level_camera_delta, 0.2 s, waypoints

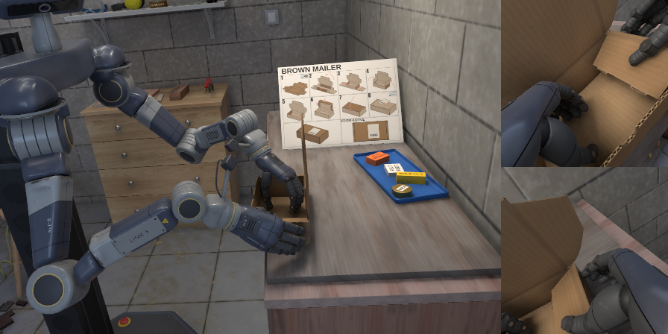R 34 500 779, 48 55 68, 75 15 -65, 64, tips 20 11 126, 21 87 126, 4 92 126, -12 94 122, -28 93 108. L 26 532 922, -7 98 -19, -88 3 47, 48, tips 12 -21 124, 21 -86 126, 4 -83 126, -13 -86 122, -28 -88 109. Base. Camera 1390, -4 41 91, 100 9 0

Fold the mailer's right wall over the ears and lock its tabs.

R497503500500506502503t496497499i500502500m500500499r500500500l500497501 L498489497494491501509t503511501i500500500m500501500r501500500l500501500 B500500500
